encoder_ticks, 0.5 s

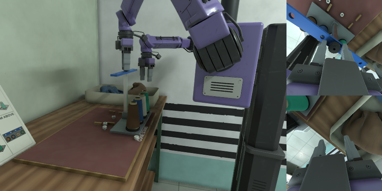R joints 112 61 72 115 -46 -105 20, 454 -239 186, 0 0 -100, 91 -41 0, 50. L joints 152 4 42 97 -2 -77 105, 450 26 272, 0 0 -100, 59 -81 0, 40. Torso joints 736. Base. Camera 62 762 341, 37 -90 -23, -92 -38 3
3327,2741,2867,3358,1522,850,2270,50,3773,2099,2521,3155,2027,1172,3239,40,736,0,0,2048

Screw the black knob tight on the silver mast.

3327,2740,2867,3358,1523,850,2270,50,3852,1994,2421,3154,2185,1210,3624,40,736,0,0,2048
